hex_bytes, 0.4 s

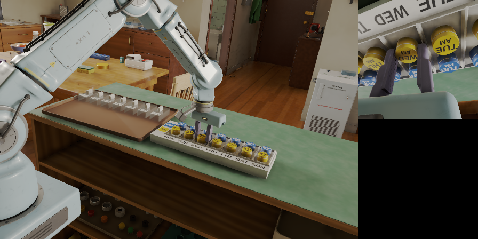R 100 419 871, 0 100 0, -83 0 56, 29. Base. Camera 469, 3 39 92, 100 -8 0

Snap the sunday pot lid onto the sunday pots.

81F7FD8007FC8095A5A73800800800
